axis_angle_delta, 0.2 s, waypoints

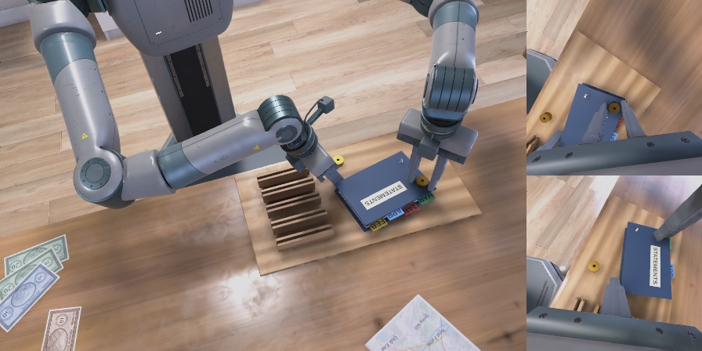R 577 161 27, 10 42 -90, 99 4 12, 0. L 680 305 56, 1 0 -100, 85 52 1, 32. Base. Camera 1074 -149 868, -57 16 -81, 41 90 -11

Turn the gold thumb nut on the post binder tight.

left position: 0.0 0.0 0.1; rotation: -0.01 0.00 -1.00 11.5; gripper: 1.9
base: 0.0 0.0 0.0
